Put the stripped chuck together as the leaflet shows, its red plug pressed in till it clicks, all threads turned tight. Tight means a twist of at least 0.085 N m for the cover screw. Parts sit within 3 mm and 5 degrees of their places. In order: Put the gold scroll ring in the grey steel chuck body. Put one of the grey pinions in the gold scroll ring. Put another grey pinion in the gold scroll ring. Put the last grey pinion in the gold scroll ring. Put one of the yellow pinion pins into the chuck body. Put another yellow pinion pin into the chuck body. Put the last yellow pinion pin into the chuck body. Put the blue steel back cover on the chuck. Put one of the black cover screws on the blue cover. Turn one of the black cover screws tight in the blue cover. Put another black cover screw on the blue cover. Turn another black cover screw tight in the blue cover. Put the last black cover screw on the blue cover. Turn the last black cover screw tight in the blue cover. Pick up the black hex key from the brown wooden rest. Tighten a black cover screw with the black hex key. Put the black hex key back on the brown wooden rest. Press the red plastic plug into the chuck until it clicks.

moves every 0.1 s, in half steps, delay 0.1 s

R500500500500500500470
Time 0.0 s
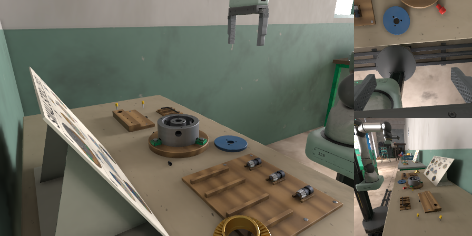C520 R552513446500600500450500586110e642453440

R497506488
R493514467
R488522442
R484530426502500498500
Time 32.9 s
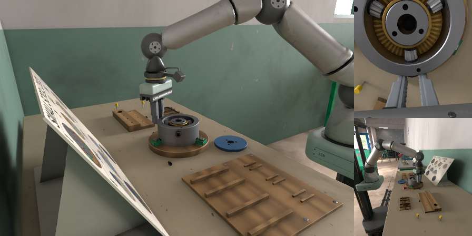C520 R485571437501600500450500413017e570486450

R500500500500500500510
hold
hold
hold
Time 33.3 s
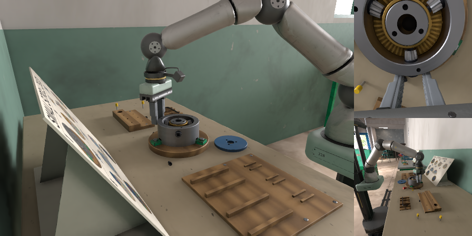C520 R485571437501600499450500413027e570486450

R502498500
R502480500
R501462506
R505460531
R512468560
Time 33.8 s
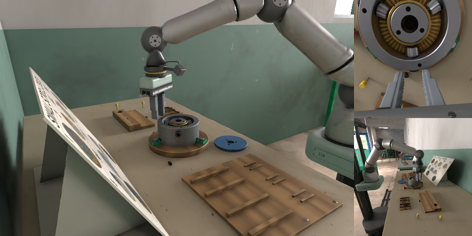C520 R485567438501600500451500413027e571485450

R517484584
R521504593
R519518584500500502500
R515524568
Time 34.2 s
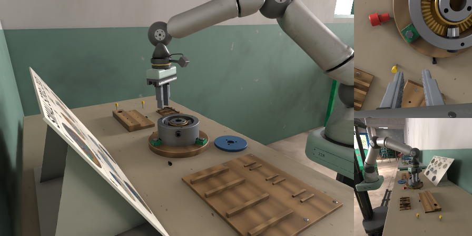C520 R489564457501600499450500413027e575482457

R510532541
R504538519
R502524504502500500500
R500506500
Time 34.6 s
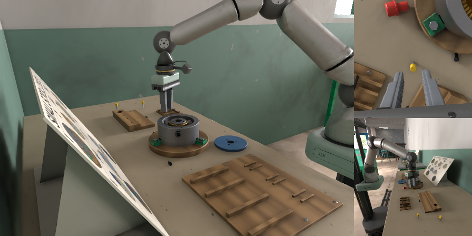C520 R491571465500600499450500413027e576483462

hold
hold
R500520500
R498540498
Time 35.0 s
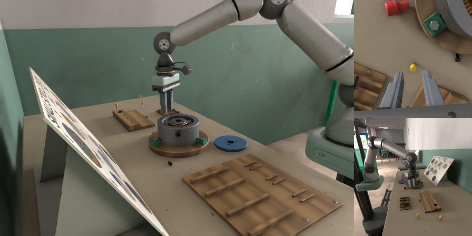C520 R490571465500600500450500413027e576483462

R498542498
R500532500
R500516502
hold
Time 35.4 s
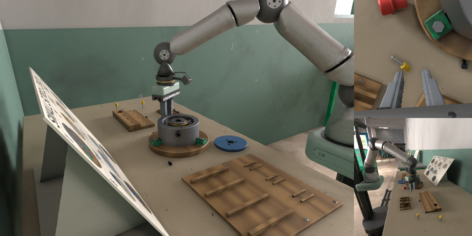C520 R490579464500600500450500413027e574485463

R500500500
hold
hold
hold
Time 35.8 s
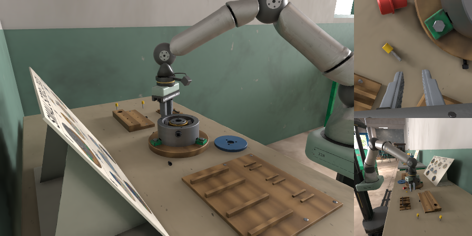C520 R490579465500600500450500413027e574486463

R504478500
R512458501
R535452508
R555462512
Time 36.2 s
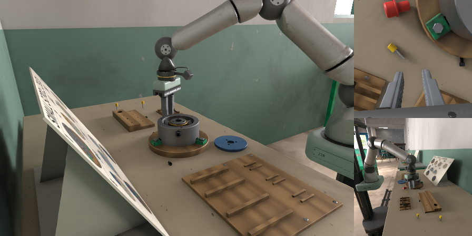C520 R492574465500600500450500413027e576483462

R553480512
R538500506
R520506504
hold
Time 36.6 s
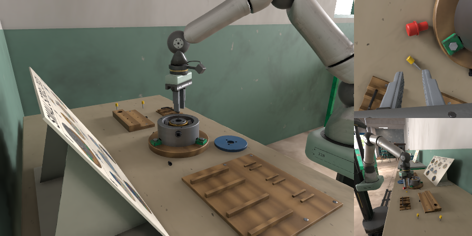C520 R502570467500600500450500413027e585475463

R500500500
hold
R500500500500504500500
R500502500500528500500
R502504500500554502500
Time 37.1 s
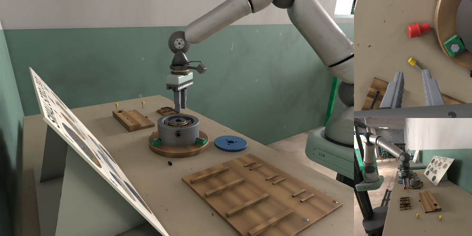C520 R503570467500600500449500414027e585475463

R502504500498576502500
R502502500498592502500
R502502500498598502500
R502502498498598502500
